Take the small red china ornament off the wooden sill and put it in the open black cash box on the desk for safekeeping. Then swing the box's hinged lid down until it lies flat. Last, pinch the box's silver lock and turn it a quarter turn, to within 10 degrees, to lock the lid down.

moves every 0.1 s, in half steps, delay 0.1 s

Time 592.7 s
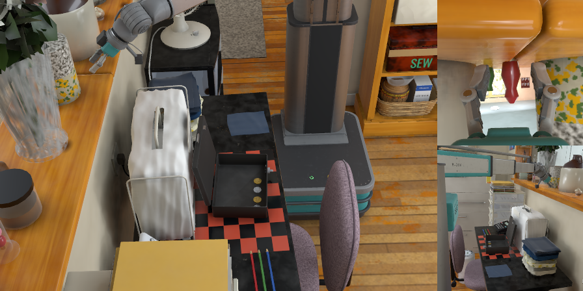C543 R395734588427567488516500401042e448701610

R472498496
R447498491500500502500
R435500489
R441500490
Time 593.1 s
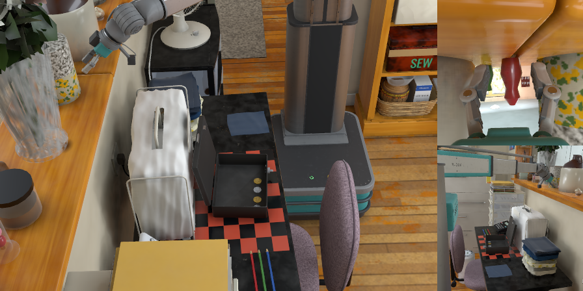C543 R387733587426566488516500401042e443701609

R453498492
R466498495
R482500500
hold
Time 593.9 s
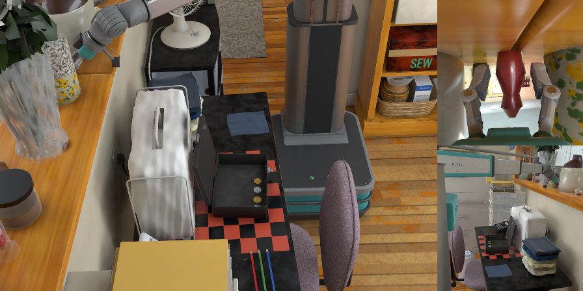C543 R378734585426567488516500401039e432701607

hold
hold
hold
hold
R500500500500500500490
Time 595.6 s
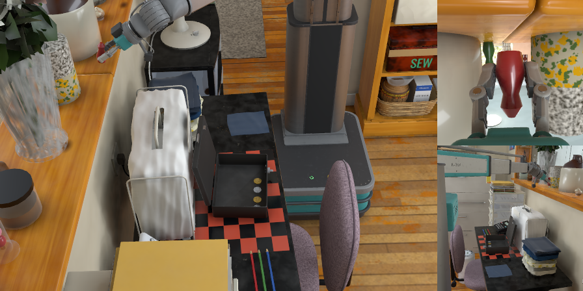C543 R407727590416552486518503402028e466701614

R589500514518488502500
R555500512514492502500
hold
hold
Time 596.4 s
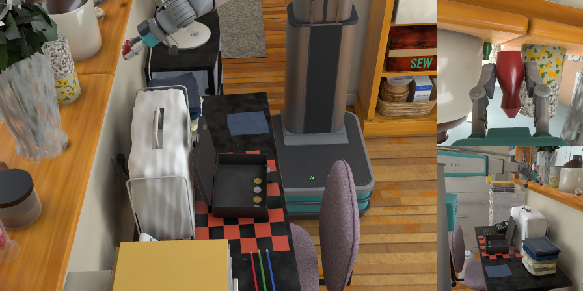C543 R422727593417554487529522407028e479701617

R526506502532482500500
R526506500534482501500
R529506498534482501500
R529506496532482500500
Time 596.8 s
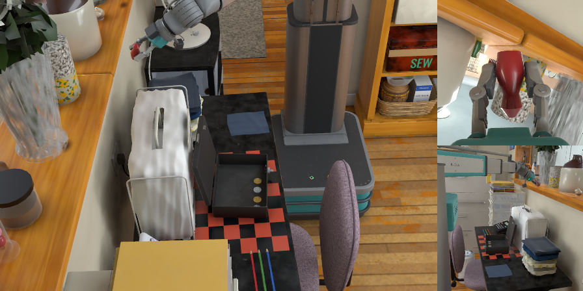C543 R428729593418556490541544420028e484701616

R529506494533480498500
R527506496533480498500
R527506494533480498500
R529506492531480498500
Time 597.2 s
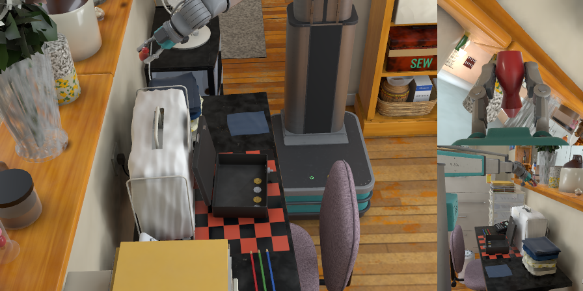C543 R433730592420559491550559437028e487701615

R531506492531480498500
R529504494531478498500
R529504492531478498500
R530506490530478500500
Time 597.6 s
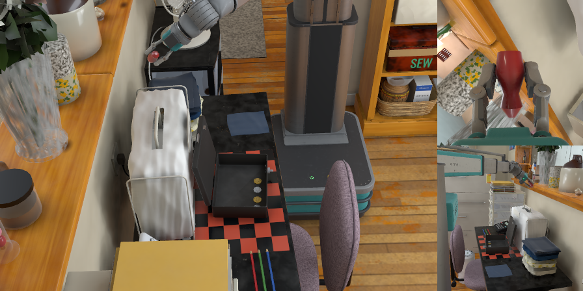C543 R440731590422562493559570461028e492701613

R530506490532478500500
R529506492533478498500
R529504492531478498500
R532504490529478498500
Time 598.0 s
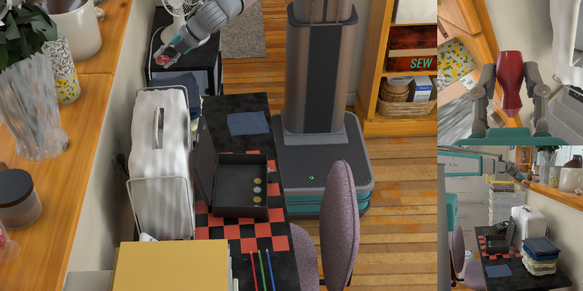C543 R446732588423564495564576489028e497701610

R532504488529478498500
R532504490531478498500
R532504490531476498500
R532504490531476496500
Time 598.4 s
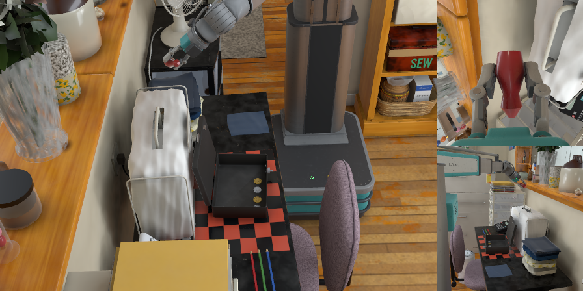C543 R454733585425566496564574521028e504701607

R530504490529476496500
R530504488529476498500
R532506488529476498500
R534506488529476498500
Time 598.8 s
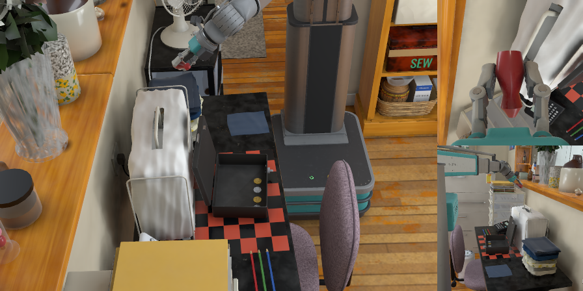C543 R460734583427568498560566545028e507701605

R532504490529476498500
R532504490529476498500
R534504490529476496500
R534504490529476496500
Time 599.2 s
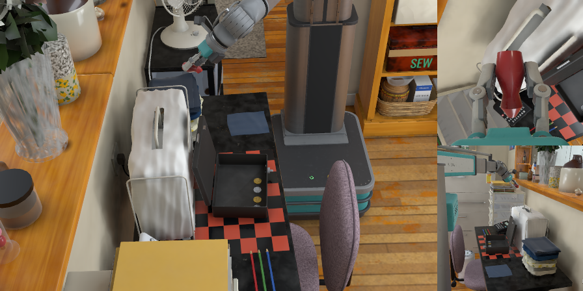C543 R467735581429570499551553568028e513701603

R532504490527474496500
R534502490527474496500
R534502490529474496500
R534504490529474498500
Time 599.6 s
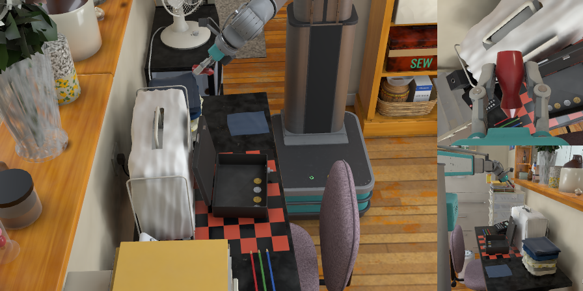C543 R474736579431572501538535586028e518701600

R534504490527476498500
R534504490527476496500
R532502490527474496500
R534504490527474496500
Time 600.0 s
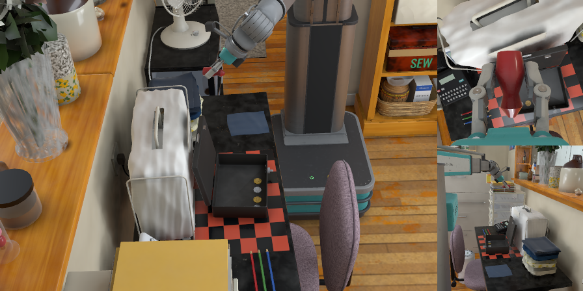C543 R481737577432574503521515597028e524701597

R533502492525476495500
R519502495516484498500
R506500499
R500500500
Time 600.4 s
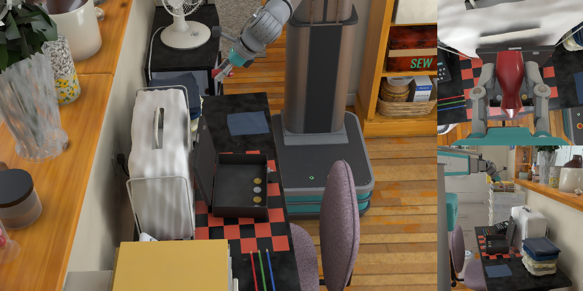C543 R486737575433575504506500600028e529701595

hold
hold
R500504500
R500512500e500514500
R500522500e500522500
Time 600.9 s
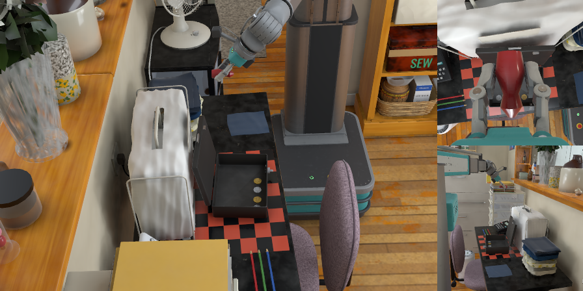C543 R486738575433574504506500600028e529702595

R500532500e500532500
R500540500e500540500
R500546500e498544500
R500554500e496544501
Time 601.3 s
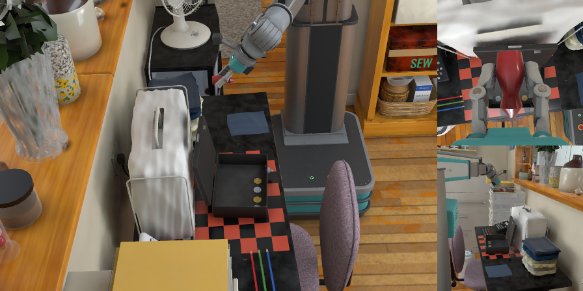C543 R486744575433574504506500600028e529708595

R500558500e494544501
R500556500e496544501
R500552502e500544502
R500554502e500544502
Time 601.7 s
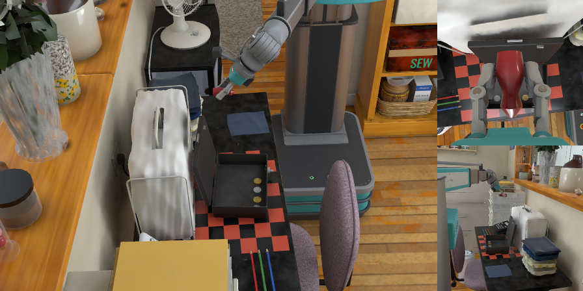C543 R486755575435576504506500600028e528718595

R500552500e500544500
R500552500e500544500
R500552500e500544500
R500552500e500544500
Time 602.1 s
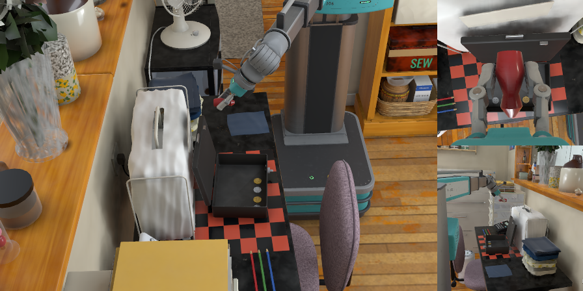C543 R486765575435576504506500600028e528728595

R500552500e500544500
R500552500e500544500
R500552500e500544500
R500552500e500544500
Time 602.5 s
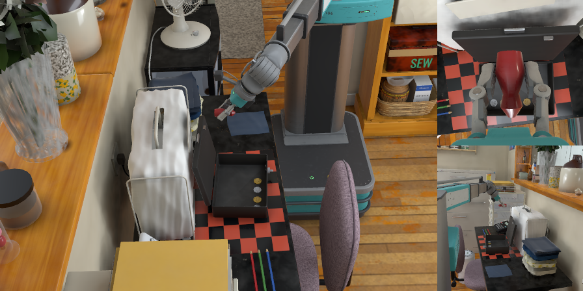C543 R486775575435576504506500600028e528738595

R502554500e500544500
R502552500e500544500
R500550500e500544500
R500552500e498544500
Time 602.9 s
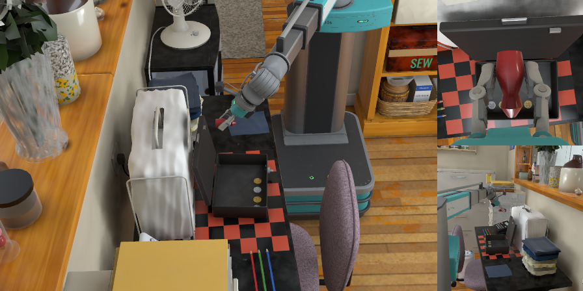C543 R487785575435576504506500600028e528748595

R500554500e498544500
R500552500e498544500
R500552500e500544500
R500548500e500544500
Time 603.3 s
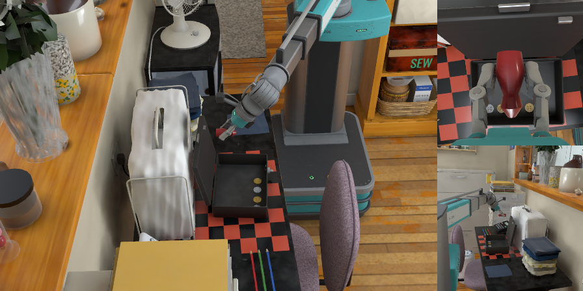C543 R486795575435576504506500600028e528758595

R500542500e504544501
R500532500e504536501
R502520500e502522500
R502508502
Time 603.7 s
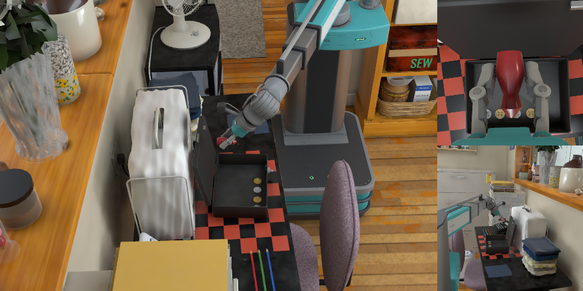C543 R486804575433574504506500600028e529767595

hold
hold
hold
hold
R500508500e500508500
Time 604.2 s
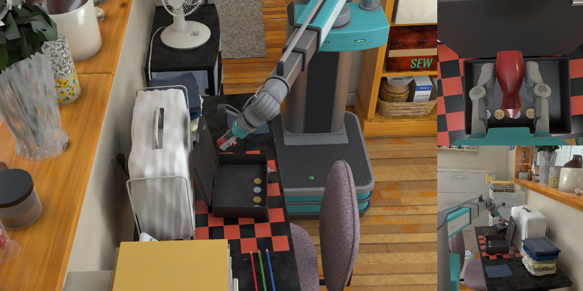C543 R487805575434575504506500600028e529768596

R500518500e500518500
R500528498e500530500
R500538500e498536500
R500548500e498544500
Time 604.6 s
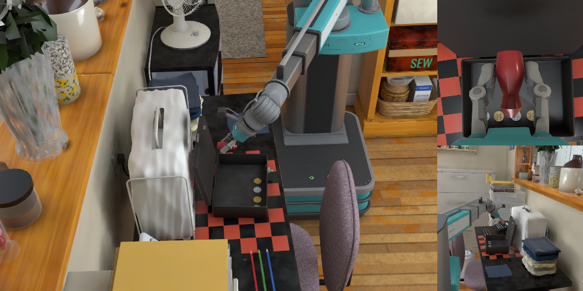C543 R487809575433574504506500600028e529772595

R500556500e494546501
R500556500e494544499
R500554500e496544499
R500552500e498544500
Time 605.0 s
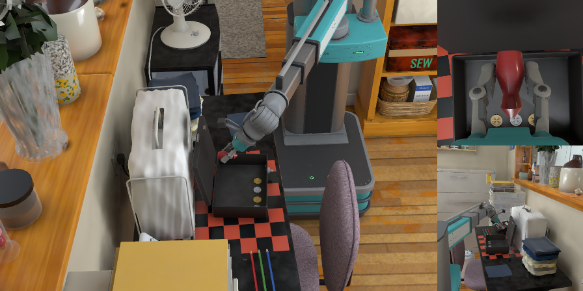C543 R486820575435576504506500600028e528782595

R500554500e498544500
R500552500e498544500
R500552500e500544500
R500552500e500544500
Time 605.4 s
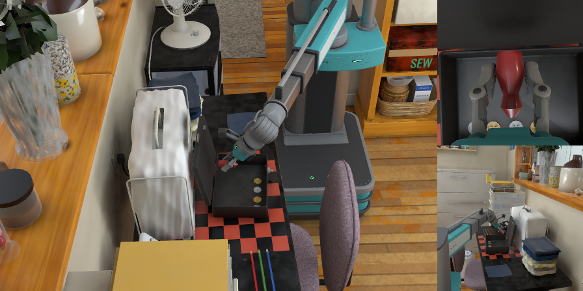C543 R486830575435576504506500600028e528791595

R500554500e498544502
R500552502e500544502
R500552502e500544502
R500552500e500544500
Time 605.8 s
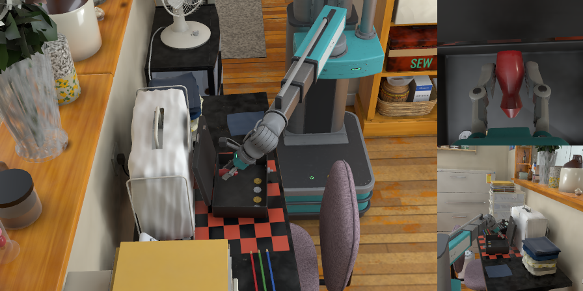C543 R486841575435576504506500600028e528804596

R500552500e498544500
R500552500e500544500
R500552500e500544500
R500548500e500544500
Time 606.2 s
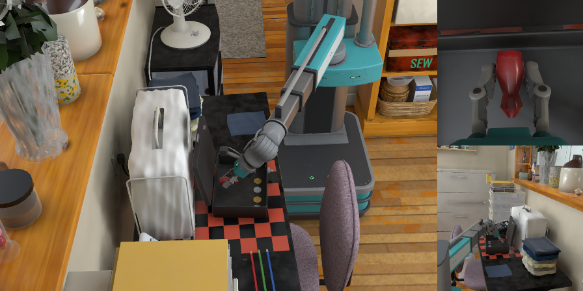C543 R486851575435576504506500600028e528814595

R500540500e504544501
R502528500e504532501
R502514500e502516500
hold
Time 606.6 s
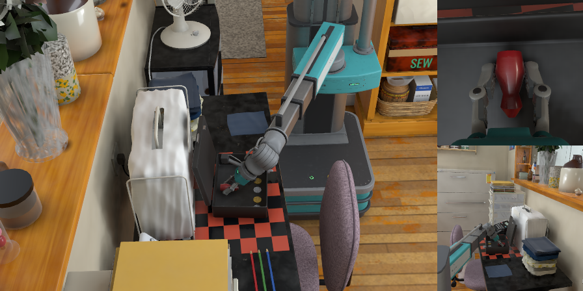C543 R486857575433574504506500600028e529821595

R500502500
hold
hold
R500502500500500498518
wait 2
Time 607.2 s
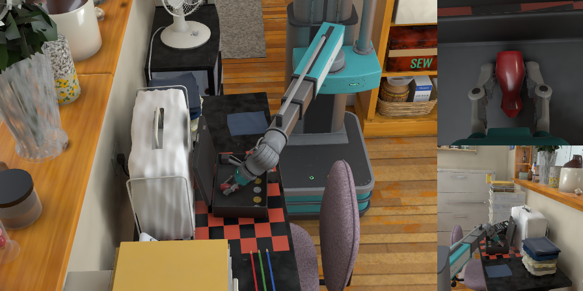C543 R487857575433574504506500600031e529821595

hold
hold
hold
hold
